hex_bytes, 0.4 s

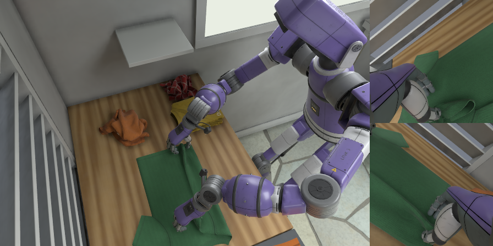R -16 995 655, 13 99 5, -92 14 -36, 35, tips 15 22 125, 21 71 125, 4 72 125, -13 72 122. L 9 992 356, 13 99 5, 92 -14 36, 35, tips 15 -22 124, 21 -72 125, 4 -72 125, -13 -72 122. Base. Camera 1823, 0 78 62, 100 0 0

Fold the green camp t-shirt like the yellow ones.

7F98657F3765802800A3980080080080080080080080080080080080081A76B7E989B7FF7FFA3C800800800800800800800800800800800800800800800
